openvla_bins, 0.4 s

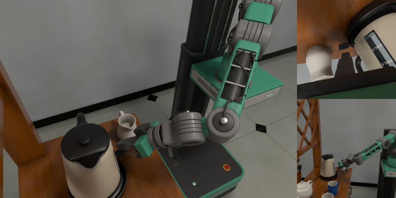R -89 151 698, -74 29 61, -45 47 -76, 0. Camera 663, 3 -73 -68

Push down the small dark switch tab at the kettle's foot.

127 138 137 128 128 128 0
